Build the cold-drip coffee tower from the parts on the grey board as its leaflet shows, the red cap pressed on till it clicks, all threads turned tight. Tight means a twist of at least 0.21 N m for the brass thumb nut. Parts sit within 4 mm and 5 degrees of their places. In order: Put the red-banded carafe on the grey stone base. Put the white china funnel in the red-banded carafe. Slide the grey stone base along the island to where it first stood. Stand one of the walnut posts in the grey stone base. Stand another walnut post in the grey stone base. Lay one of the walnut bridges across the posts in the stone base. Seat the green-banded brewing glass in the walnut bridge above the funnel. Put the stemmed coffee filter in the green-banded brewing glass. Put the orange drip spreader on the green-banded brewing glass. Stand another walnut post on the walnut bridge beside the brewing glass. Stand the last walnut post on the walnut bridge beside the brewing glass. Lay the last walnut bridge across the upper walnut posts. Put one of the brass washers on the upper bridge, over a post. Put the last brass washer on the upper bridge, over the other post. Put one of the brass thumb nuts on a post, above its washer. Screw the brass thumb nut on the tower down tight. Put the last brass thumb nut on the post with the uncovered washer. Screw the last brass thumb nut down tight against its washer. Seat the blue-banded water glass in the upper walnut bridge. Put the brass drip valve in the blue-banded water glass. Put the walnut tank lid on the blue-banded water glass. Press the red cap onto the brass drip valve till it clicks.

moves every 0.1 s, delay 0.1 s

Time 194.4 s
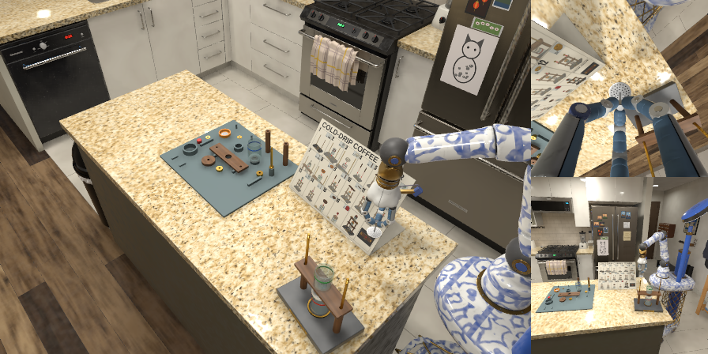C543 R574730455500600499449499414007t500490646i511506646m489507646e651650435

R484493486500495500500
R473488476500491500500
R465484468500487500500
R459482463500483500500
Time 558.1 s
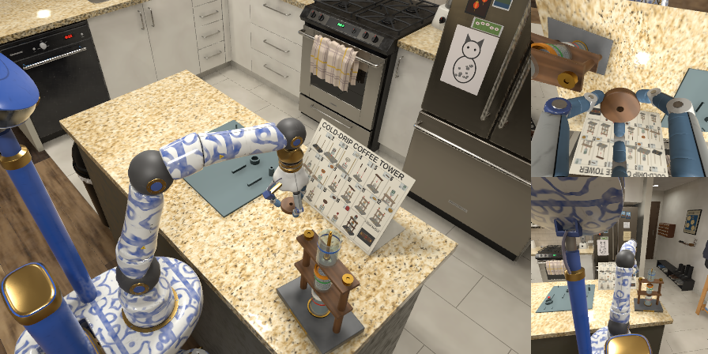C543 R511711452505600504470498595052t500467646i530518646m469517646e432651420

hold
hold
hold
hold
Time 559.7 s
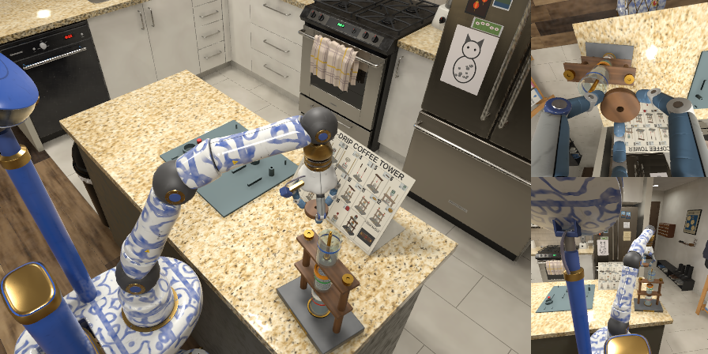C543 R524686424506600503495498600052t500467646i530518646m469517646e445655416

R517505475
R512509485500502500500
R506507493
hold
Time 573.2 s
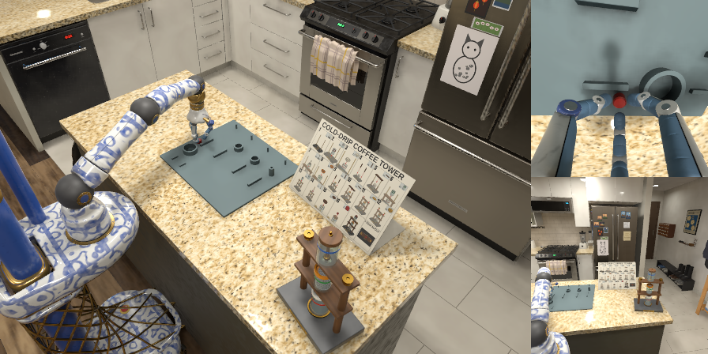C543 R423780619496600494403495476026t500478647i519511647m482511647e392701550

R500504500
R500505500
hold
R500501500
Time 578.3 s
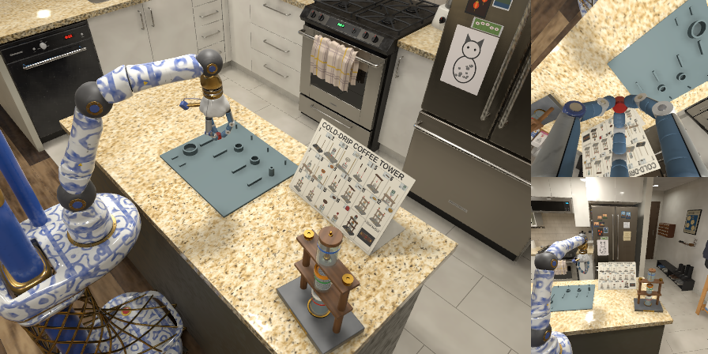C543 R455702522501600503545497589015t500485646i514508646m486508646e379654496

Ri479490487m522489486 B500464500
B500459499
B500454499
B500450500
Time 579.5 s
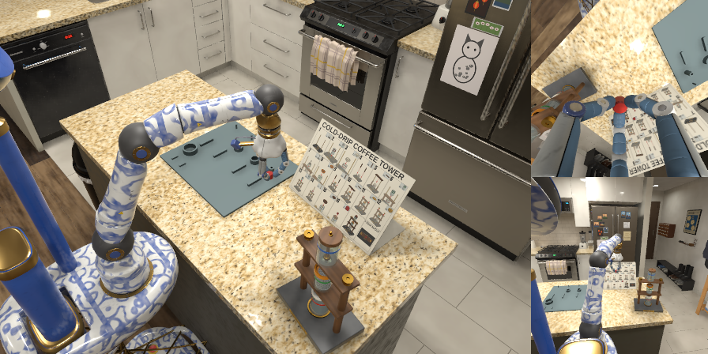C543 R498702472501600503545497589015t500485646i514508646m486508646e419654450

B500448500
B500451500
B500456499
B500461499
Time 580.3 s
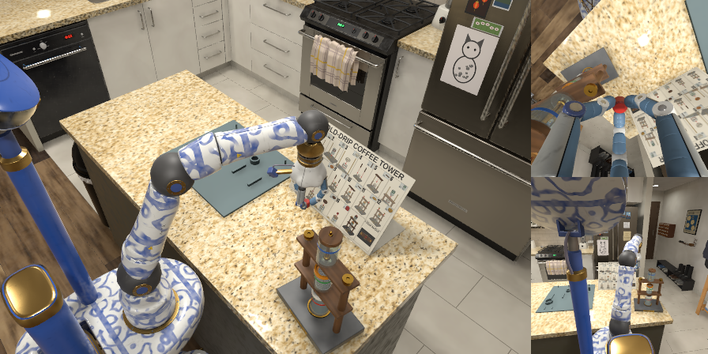C543 R520702446501600503545497589015t500485646i514508646m486508646e442654422

Rm523490486 B501494500
hold
hold
hold
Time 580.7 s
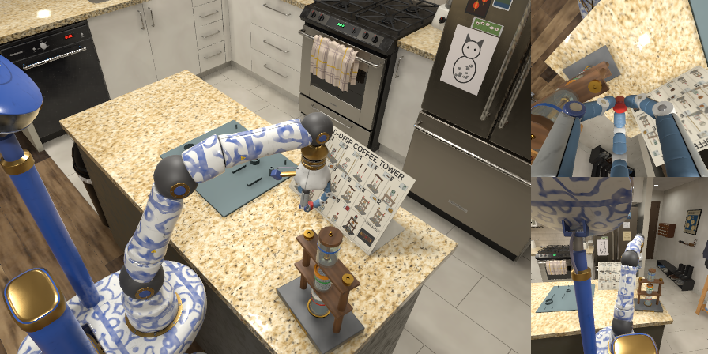C543 R522702444501600503545497589015t500485646i514508646m486508646e445654419

hold
hold
hold
R502494493500503500500
R505488486500508500500
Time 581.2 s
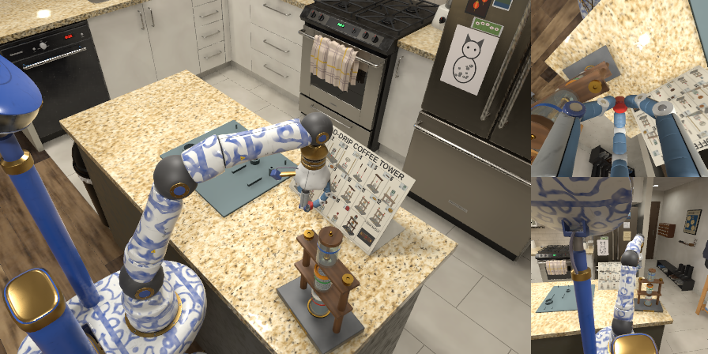C543 R522702444501600503545497589015t500485646i514508646m486508646e445654419

R509480477501515500500
R512475471501523500500
R514472464502531501500
R515473461502535501500
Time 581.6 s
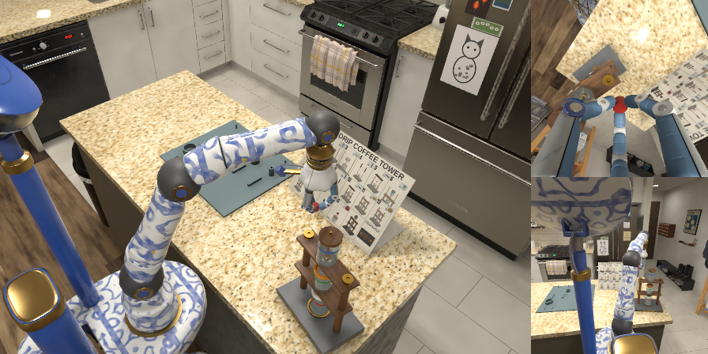C543 R525695436502600504563496578015t500485646i514508646m486508646e447655418

R514478460502532501500
R511486463501526501500
R507494470501517501500
R504499479500510500500
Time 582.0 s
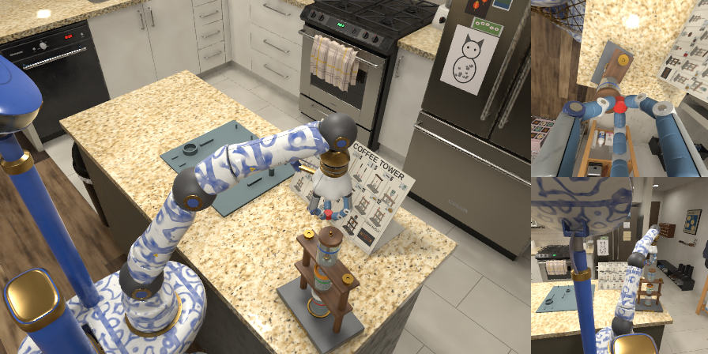C543 R530686420503600506590495543015t500485646i514508646m486508646e456659414

R502501489500505500500
hold
hold
hold
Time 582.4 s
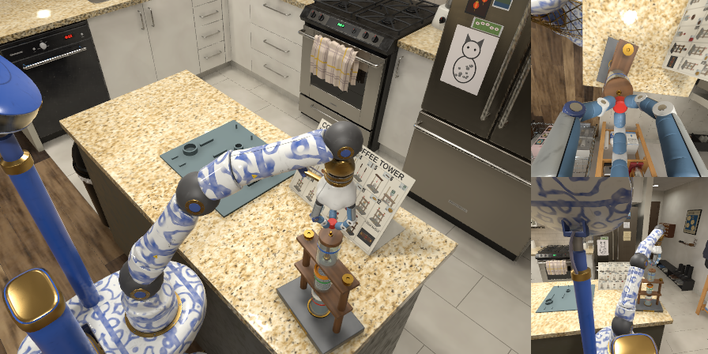C543 R531686414503600506594495534015t500485646i514508646m486508646e457660412

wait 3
R500501500
R500503500
R500505500499500500500
R500506500
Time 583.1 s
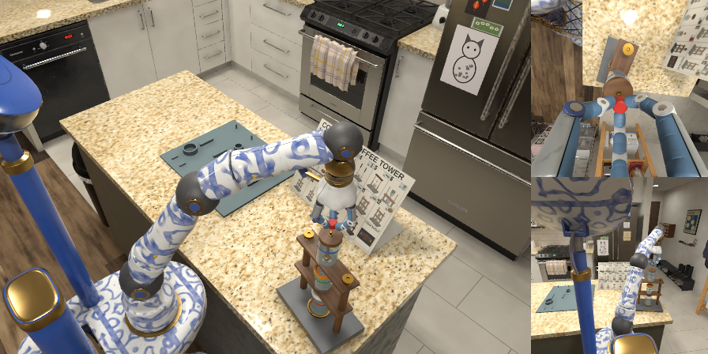C543 R531686414503600506594495534015t500485646i514508646m486508646e457660412

R500505501499500500500
R500505501
R500506501499500500500
R500506500
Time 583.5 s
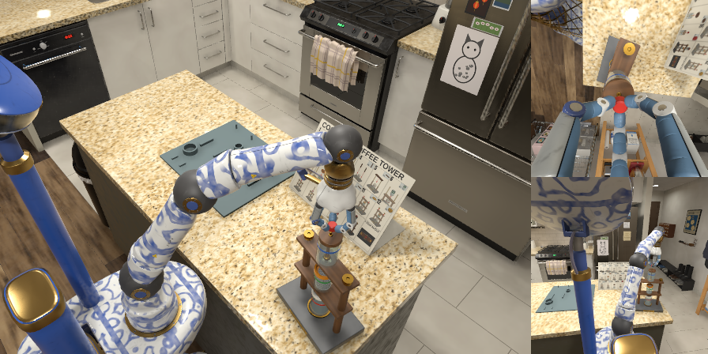C543 R531689414503600504594496534015t500485646i514508646m486508646e455659413

R500505500
R500506499
R500506500
R500505500
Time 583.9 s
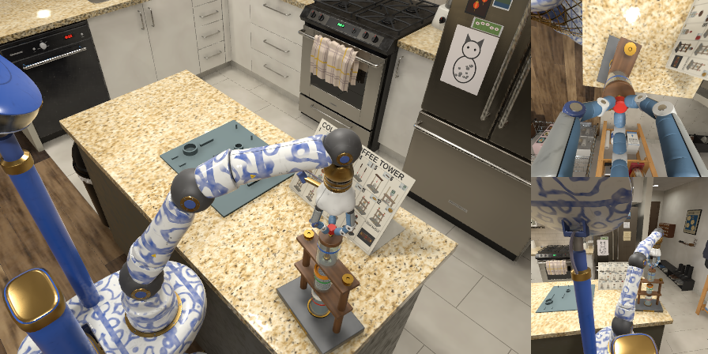C543 R531691414503600504594496534015t500485646i514508646m486508646e454658413

R500505500
R500504500
hold
hold
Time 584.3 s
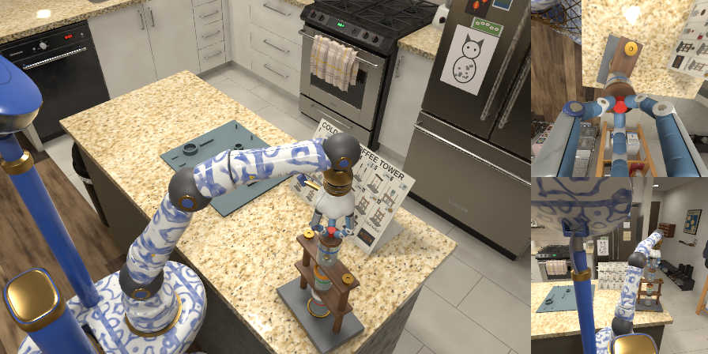C543 R531694414503600504594496534015t500485646i514508646m486508646e453658413

R500501500
R500502500
R500504500
R500506500
R500507500
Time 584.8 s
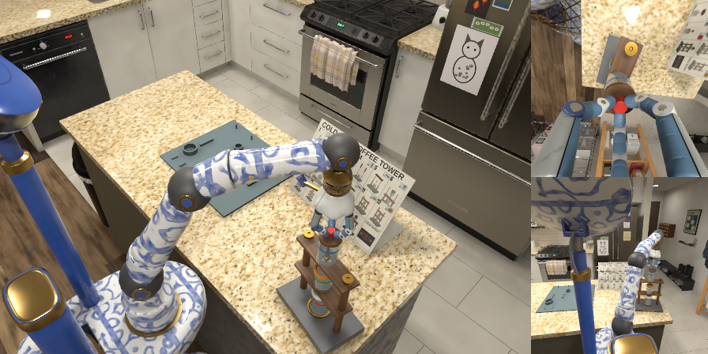C543 R531694414503600504594496534015t500485645i514509646m487508646e453657413

hold
Rt500513493i478491488m522489486
R501500500
hold
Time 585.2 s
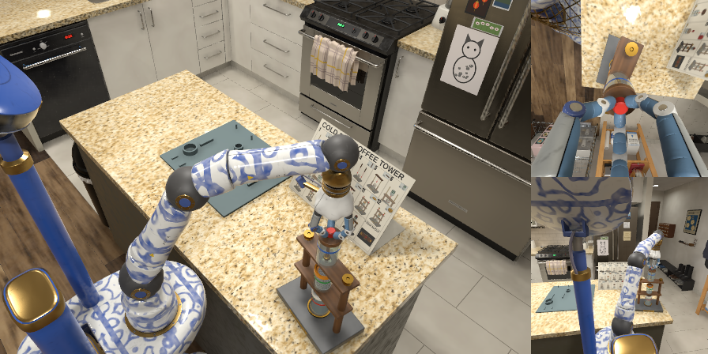C543 R531695414503600504594495534015t500486645i515509646m487508646e452657413

hold
hold
hold
hold
R500500500
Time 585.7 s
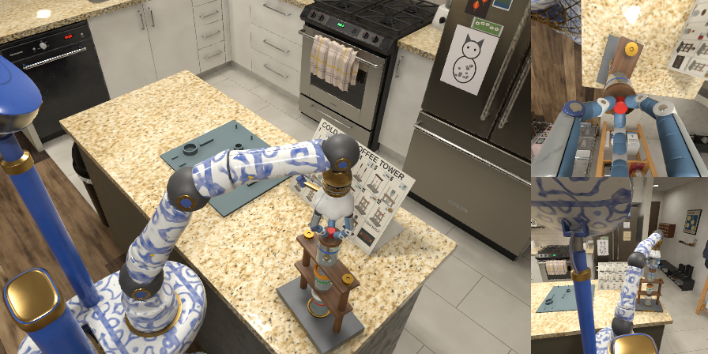C543 R531694414503600504594496534015t500486645i514509646m487508646e452657413

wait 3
R501501500t500509496i484493492m516492491
Rt500503499i495498498m505497498
R501502500t500499500i501500500m499500500
Rt500499500i501501500m499501500
Rt500498500i501501500m499501500
Rt500498500i502501500m499501500
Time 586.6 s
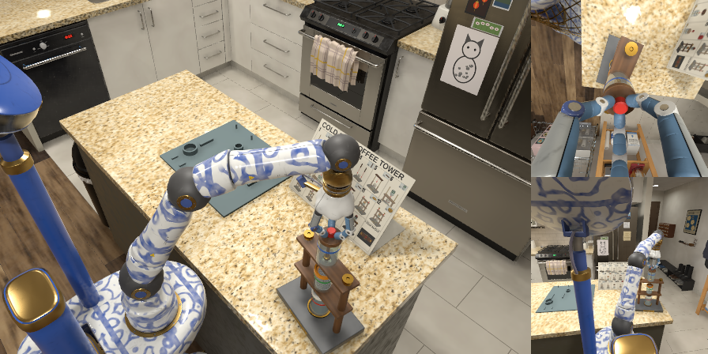C543 R531694414503600504594496534019t500484646i516510646m484509646e453657413

Rt500497500i502501500m498501500
hold
Rt500498500m498501500
R499494500500499500500t500495500i503502500m496502500
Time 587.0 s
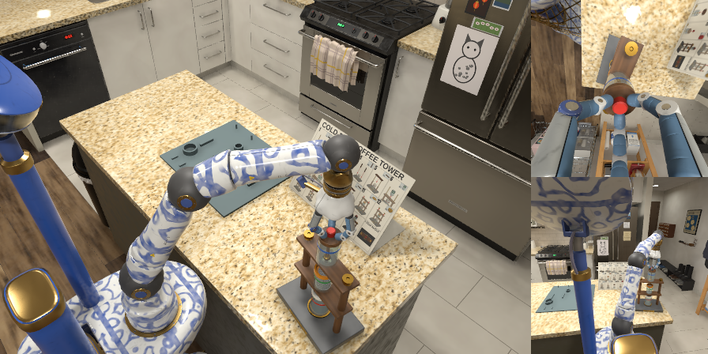C543 R531695414503600504594496534024t500481646i518511646m483510646e453657413

R499484499m496502500
R496478497t500496501i503501500
R492480493
R482485485
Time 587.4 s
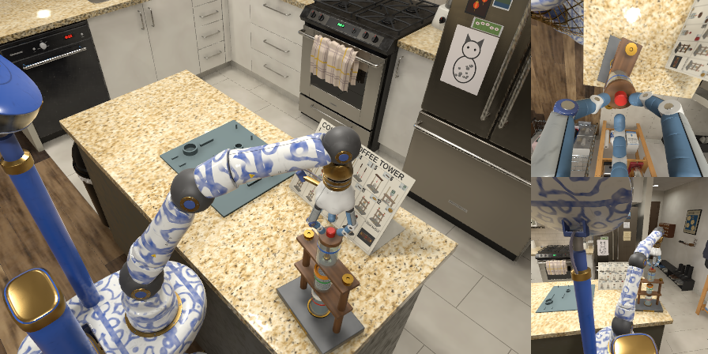C543 R530688414503600504594496535032t500476646i521512646m479512646e454658413

R469491473
R460499465
R456506462
R462508467
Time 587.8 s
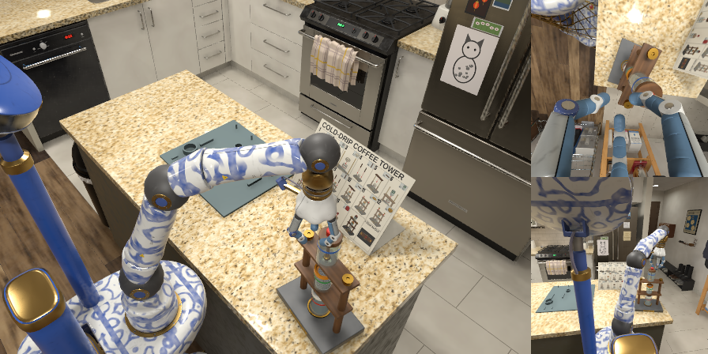C543 R517686402503600504594495535033t500475647i521512646m479512647e442653410

R472505475
R484502485
R494501494
hold
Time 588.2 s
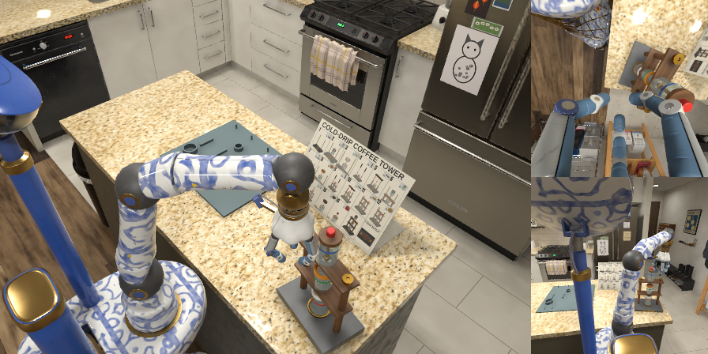C543 R507688393503600504594495535033t500475647i521512646m479512647e429649407

hold
R500500500
hold
hold
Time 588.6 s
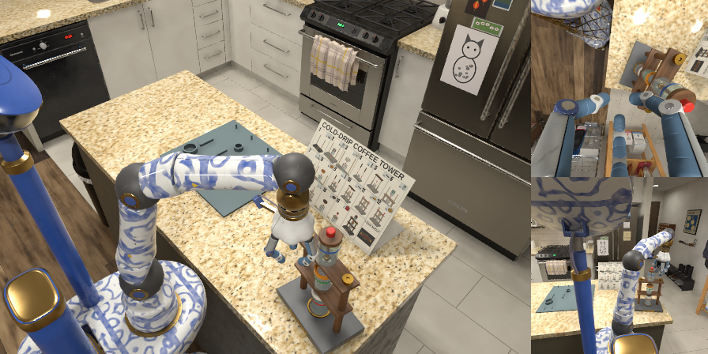C543 R506688393503600504594496535033t500475647i521512646m479512647e429649407

hold
hold
hold
hold
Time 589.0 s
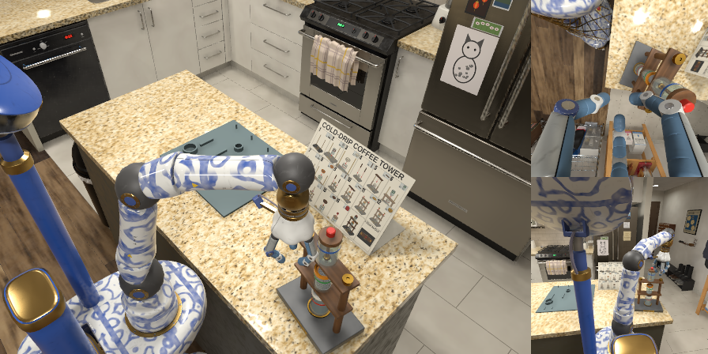C543 R506688393503600504594496535033t500475647i521512646m479512647e429649407

hold
hold
hold
hold
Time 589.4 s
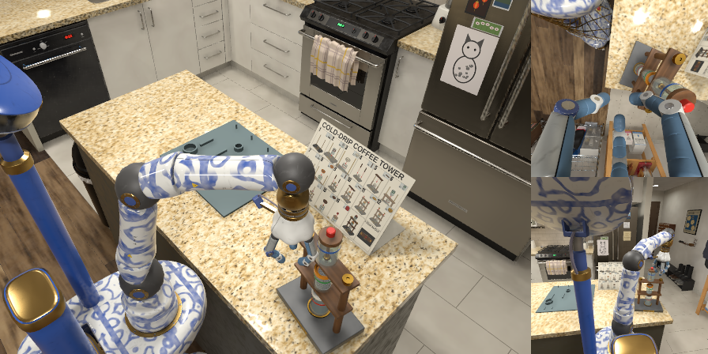C543 R506688393503600504594496535033t500475647i521512646m479512647e429649407

done
